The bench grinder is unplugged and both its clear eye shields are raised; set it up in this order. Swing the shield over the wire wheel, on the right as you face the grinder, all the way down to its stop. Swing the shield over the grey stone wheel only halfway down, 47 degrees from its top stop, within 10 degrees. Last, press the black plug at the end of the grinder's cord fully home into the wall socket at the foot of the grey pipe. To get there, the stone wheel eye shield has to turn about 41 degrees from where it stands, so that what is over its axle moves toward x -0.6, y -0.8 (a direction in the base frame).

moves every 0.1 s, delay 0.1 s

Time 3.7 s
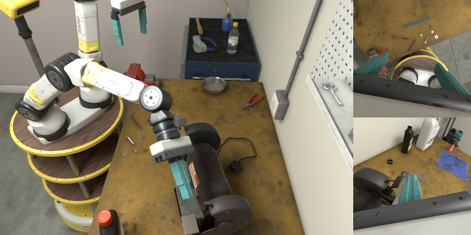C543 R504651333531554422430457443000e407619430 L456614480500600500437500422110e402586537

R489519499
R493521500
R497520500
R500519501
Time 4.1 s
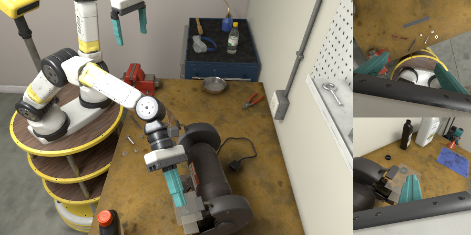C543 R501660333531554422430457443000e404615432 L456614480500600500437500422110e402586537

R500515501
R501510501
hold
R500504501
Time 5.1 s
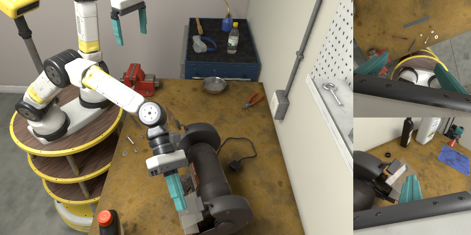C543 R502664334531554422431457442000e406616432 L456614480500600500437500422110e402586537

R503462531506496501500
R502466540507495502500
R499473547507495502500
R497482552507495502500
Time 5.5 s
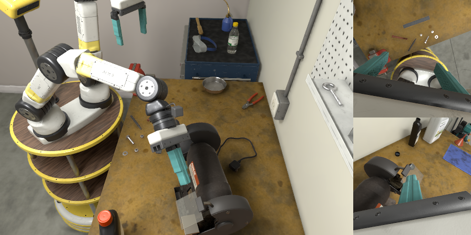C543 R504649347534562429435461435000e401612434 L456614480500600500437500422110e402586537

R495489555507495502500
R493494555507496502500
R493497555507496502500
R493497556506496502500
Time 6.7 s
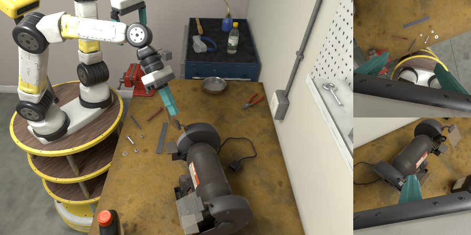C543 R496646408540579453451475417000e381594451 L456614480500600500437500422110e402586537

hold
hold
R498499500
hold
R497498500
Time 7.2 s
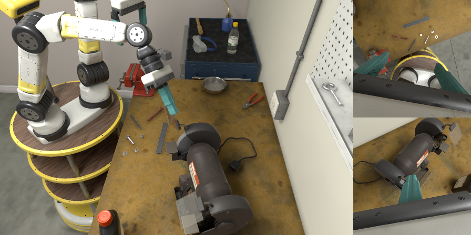C543 R496646408540579454451476417000e381594451 L456614480500600500437500422110e402586537

hold
hold
hold
R496502499500500501500
R493505498
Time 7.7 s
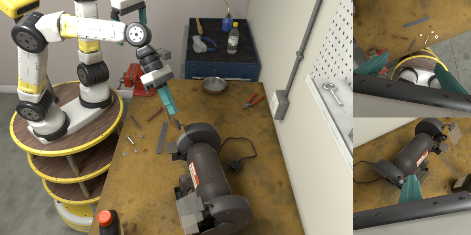C543 R496646408540579454451476417000e381594451 L456614480500600500437500422110e402586537

R488507497
R484510496501500500500
R483511496
R485512497
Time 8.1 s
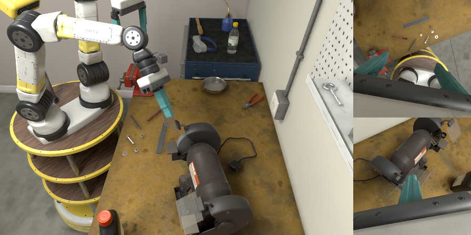C543 R492649407539580454451476416000e377593451 L456614480500600500437500422110e402586537

R490510498
R493507499
hold
hold
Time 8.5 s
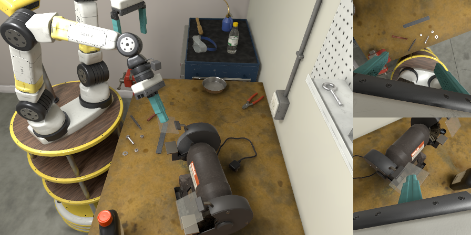C543 R488654406539580454451476416000e374591450 L456614480500600500437500422110e402586537

hold
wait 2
R500500501
hold
hold
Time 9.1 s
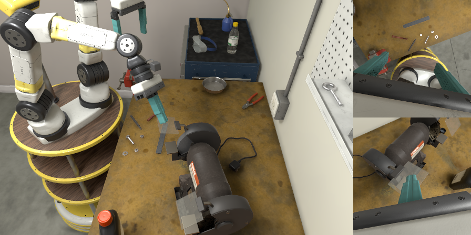C543 R487654406539580454451476416000e374592450 L456614480500600500437500422110e402586537

hold
R498495500 L503504499499502499460
R496490500 L509510497499505499460
R491481499 L518519493498510498460
R486474499 L527526490496514498500
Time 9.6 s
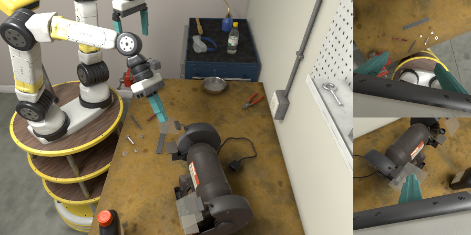C543 R487652406539580454451476416000e373591450 L458617479500600499434500425110e402586537

R476471498 L535530488495516498500
R469473497 L539531487495517499475
R467479497 L541530486495517500500
R470486497 L543528485495515500500
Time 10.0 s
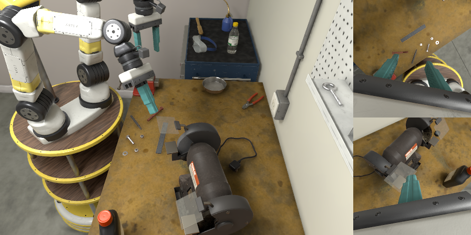C543 R478641405539580454451476416000e364589451 L473629474501600493418497442064e407586533

R478492498 L544527485496514500500
R486495499 L545526486496514501500
R493497500 L545526484495515501500
L544526483494516500500
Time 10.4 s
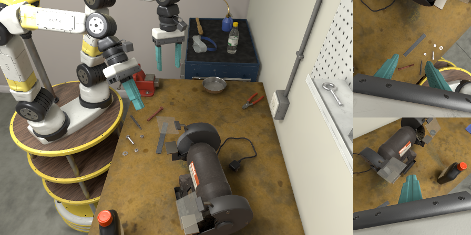C543 R469637404539580454451476416000e355587451 L492641467497599487408492462064e422590524

L542527482494517499500
L540528481494517499500
L537530479495517498500
L536532477495517496500
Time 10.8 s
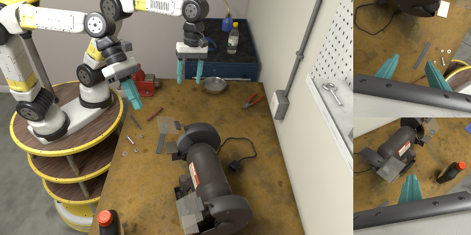C543 R468637404539580454451476416000e355587451 L511654459492598480401489488064e440599514

L534533476496516493500
L533534475497516491500
L531535473497516491500
L530536472497516491500
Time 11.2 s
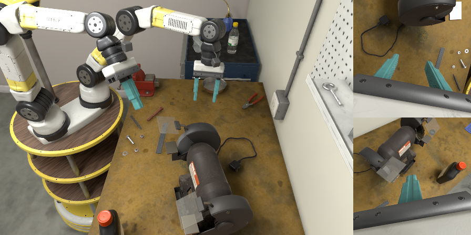C543 R468637404539580454451476416000e355587451 L527668449494597477401497513064e454610507

L528537471497516491500
L526538470497515491500
L525538470498515490500
L525537470499516490500
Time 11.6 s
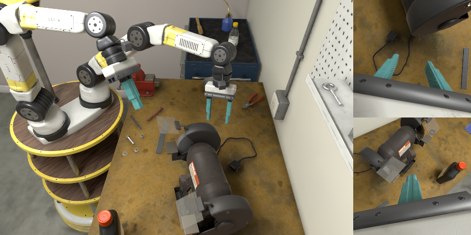C543 R468637404539580454451476416000e355587451 L540685436500596473407510537064e464623499

L524538470499515490500
L524539471498514491500
L520536473498513491500
L517534478499513491500
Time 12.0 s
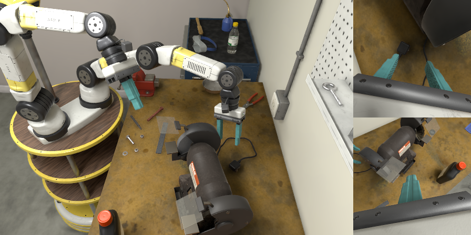C543 R468637404539580454451476416000e355587451 L551702423506596471421522557064e472641490

L510525485499511493500
L504516492499507495500
L500505497500503497500
L498500500500501499500
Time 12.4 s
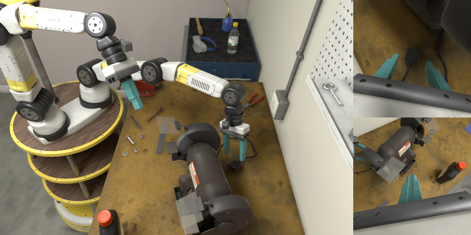C543 R468637404539580454451476416000e354587451 L557715416510594468433530568064e475653485

hold
hold
hold
hold
L497499501
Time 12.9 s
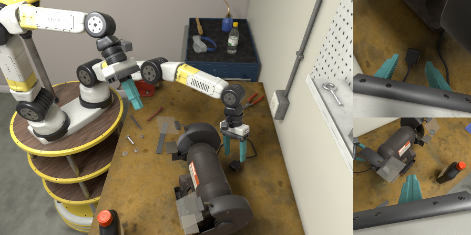C543 R468637404539580454451476416000e354587451 L557715416511594468434530569064e475653485

L496498502
hold
hold
hold
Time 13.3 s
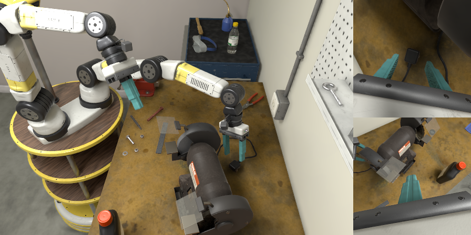C543 R468637404539580454451476416000e355587451 L557714416511594468434530569064e474651485

L498505499
L499511496
L500519493
L500523492
L499520494
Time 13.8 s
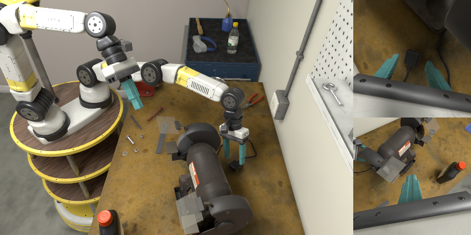C543 R468637404539580454451476416000e355587451 L557719414510594468434530569064e475656483

L499512496
L499505498
hold
hold
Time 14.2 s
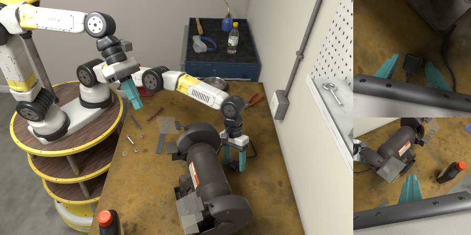C543 R468637404539580454451476416000e354587451 L558726412510594468434530569064e476662481

hold
L497499501500500500460
L497499501500500500460
L497499501500500499460
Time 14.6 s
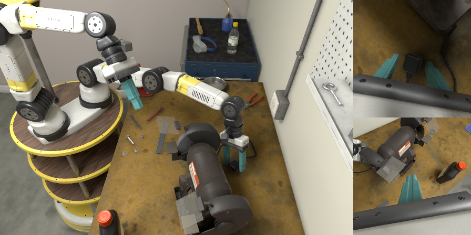C543 R468637404539580454451476416000e354587451 L558726412510594468434530569064e476662481

hold
L498499502500500500460
L498501501500500500490
L498497501500499500490
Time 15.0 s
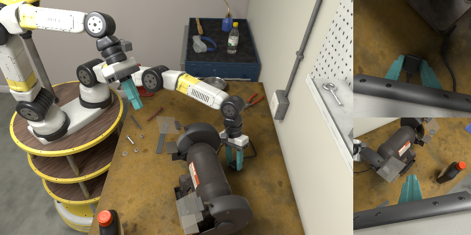C543 R468637404539580454451476416000e354587451 L558725412511594468434531569039e476661481

L498491501499498499490
L504482503497493498500
L514475507494486495500
L521476512491481494500
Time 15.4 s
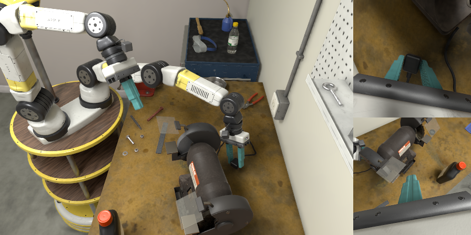C543 R468637404539580454451476416000e355587451 L560721413515593467429534562039e475656483

L525480519488477493500
L525486523488474492500
L520488525488472492500
L517488529488472492500
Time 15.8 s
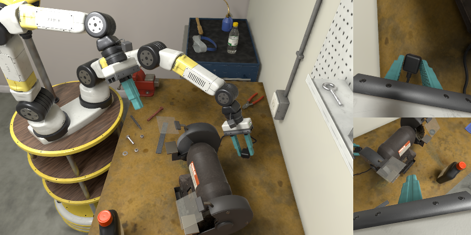C543 R468637404539580454451476416000e355587451 L571714421538584461418550527039e472639492

L515488534487472491500
L514488539485473491500
L513487542484474491500
L513487542482475491500
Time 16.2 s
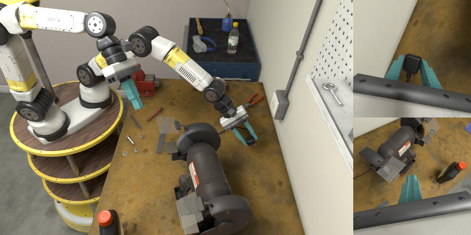C543 R468637404539580454451476416000e355587451 L578709436563570466423561481039e464625496

L512487539481476490500
L511488538480478489500
L511488536478479489500e501499505
L511488532478481488500e508503510
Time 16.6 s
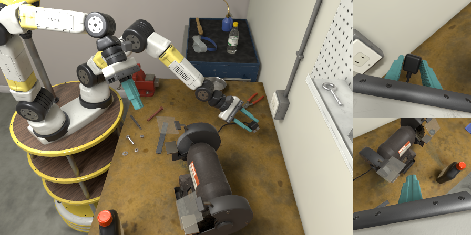C543 R468637404539580454451476416000e355587451 L583704453583550474446558439040e459619496

L510489528479484487500e511507511
L510489526479487486500e514511511
L510489525478489485500e517515511
L512489526478491485500e519519511
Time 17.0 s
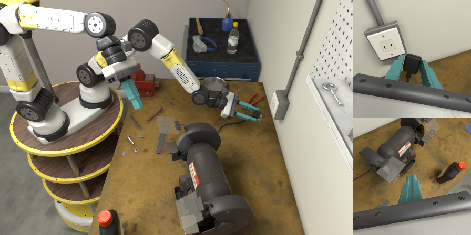C543 R468637404539580454451476416000e355587451 L588700466595525482473541413040e463621501

L515488526477492484500
L516488522478494484500
L515490515480496485500
L512493508484497488500
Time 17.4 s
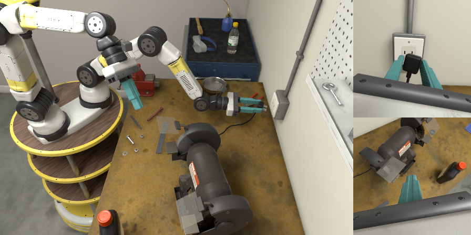C543 R468637404539580454451476416000e355587451 L595696476599498489489513401040e471630505

L508496503490498491500
L504497501494499495500
hold
hold
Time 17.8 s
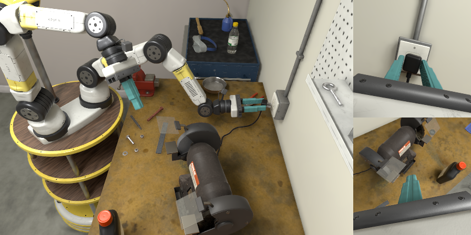C543 R468637404539580454451476416000e355587451 L599695477599487493492499400040e476638506

hold
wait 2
L499498498
L499498498500499499500
L499498499
